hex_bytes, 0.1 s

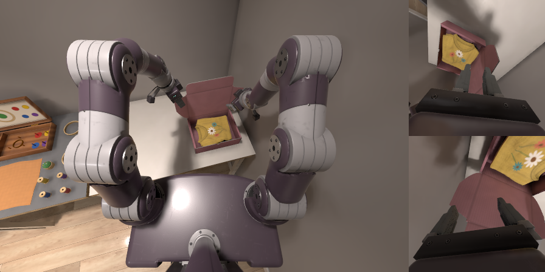R 158 613 530, -14 75 65, -72 37 -59, 90. L -114 583 490, 24 96 14, -51 0 86, 30. Base. Head 0 62. Camera 1647, 0 88 47, 100 0 0

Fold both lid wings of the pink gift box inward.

7D47C28348187DF7C309E8238617FD8237F9886AEA800800800800800
